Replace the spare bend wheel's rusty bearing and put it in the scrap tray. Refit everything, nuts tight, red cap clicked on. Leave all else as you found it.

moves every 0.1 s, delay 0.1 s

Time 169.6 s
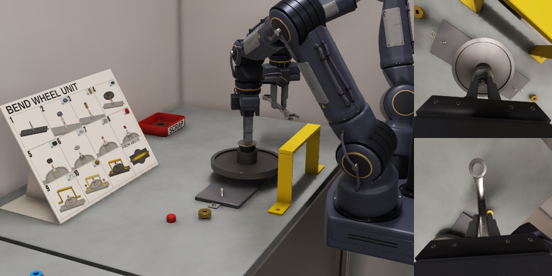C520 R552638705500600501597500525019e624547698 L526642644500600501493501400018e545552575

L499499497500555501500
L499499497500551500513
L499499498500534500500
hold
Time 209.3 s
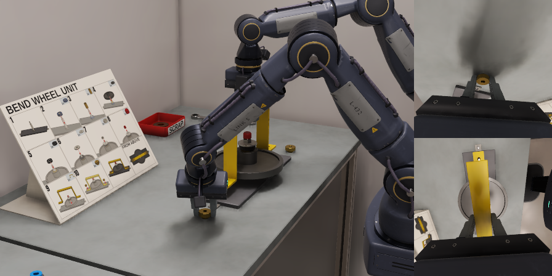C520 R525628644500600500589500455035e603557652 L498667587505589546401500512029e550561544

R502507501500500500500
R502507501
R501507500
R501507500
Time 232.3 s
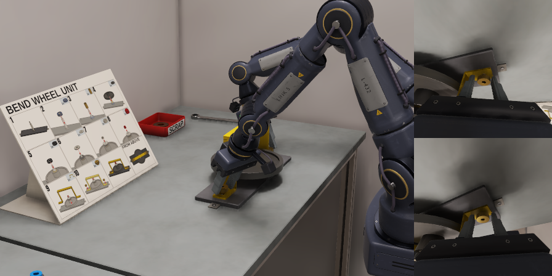C520 R543662678533588466570501571037e595580684 L508662611467588533430501429038e570550565

R500499498500521500500 L500501499499520500500
R500500498500537500500 L501500500500537500500e468509457
R500500499500548500500 L503500501500549499500
R499500499500554500500 L503500501500555500500
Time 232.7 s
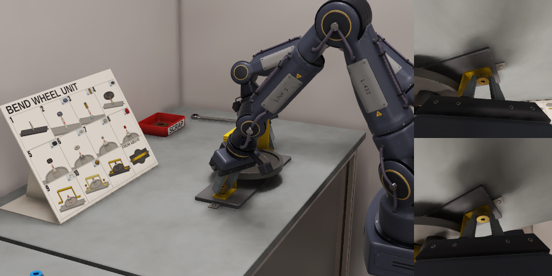C520 R543662678525588461584500555028e598578685 L508662611474588539417500445029e565551558

R499500499500559500500 L503500501501560500500
R499500500500561500500 L503499501501563500500
R499500500500560500500 L503499501501562500500
R499500501500560500500 L502500501501561500500
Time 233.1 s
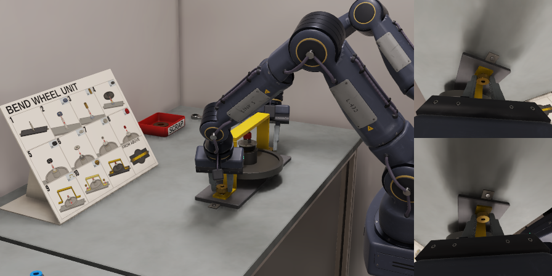C520 R543662678487588454597501475028e612566685 L508662611512589545403500525029e550561549

R499500501500561499500 L502500500501562500500
R500500501500559499500 L502500500501560500500
R500500501500557499500 L502500500501558500500
R500500501500551499500 L501500500501552500500
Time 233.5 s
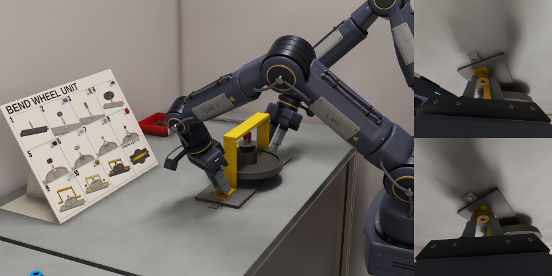C520 R542662678457588481542501409028e621555675 L509662611542589519458501591029e539573557

R500501500500546500510 L501500499501546499510
R500500500500530500500 L501500500501530499500
R500500500500513500500 L501500500501514500500
hold
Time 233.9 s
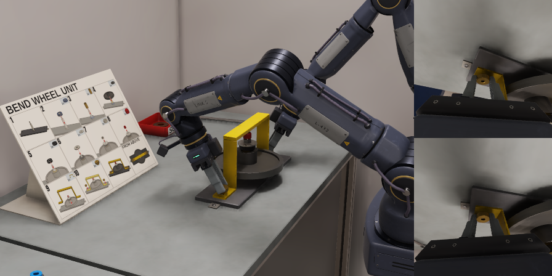C520 R542662678454588510480501402029e615550653 L509662610546588490519501598029e536581567

hold
hold
hold
hold
hold
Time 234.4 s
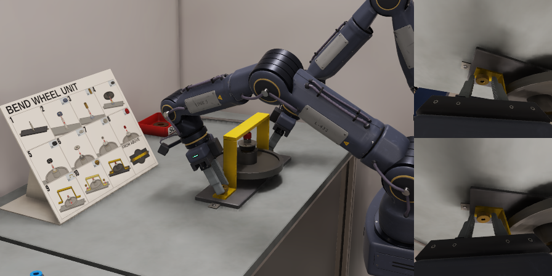C520 R542663679454588511477500403038e615550652 L509663611546588489523500597039e536581568

R501500499500482500500 L501499500500482500500
R501499499500463500500e516507553 L501499500500464500500
R501498501500452500500 L500499501500452500500
R500498499499446500500 L501499501500446500500
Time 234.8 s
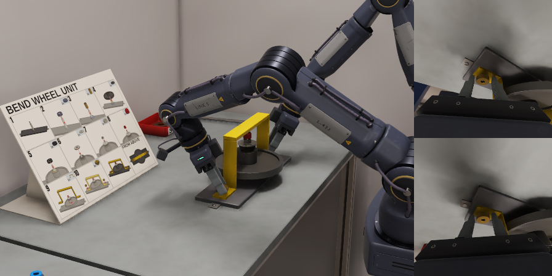C520 R542663678454589500502501400038e618551662 L509663611547588501498500600039e536579564

R501498499499442501500 L500499500500442500500
R502498499499439501500 L500498500500439500500
R502499499500439501500 L499498500500439500500
R502500499500439500500 L499499500500439501500
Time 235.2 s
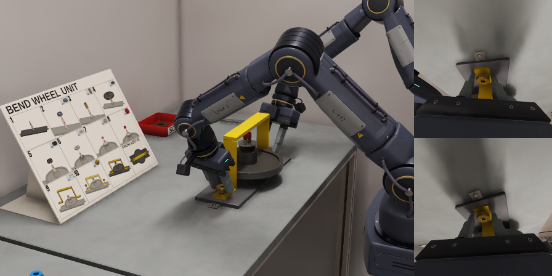C520 R542662678473588462581500442038e618559680 L509662611527589538418501558039e543567552

R502500499500439500500 L499499500500440501500
R503500500500439500500 L500499500500439500500
R503500500500441499500 L499499499500442500500
R502500499500447499500 L500499499500447501500
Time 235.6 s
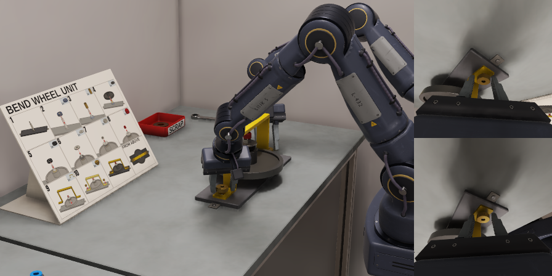C520 R543662678512588455596501526038e605572685 L508663611488589545404501473039e557556550

R501499499500453500481 L500500499500453501481
R502499499500467500500 L500499499500466501500
R501500500500484500500
R501500499500507500500 L500499501499507500500
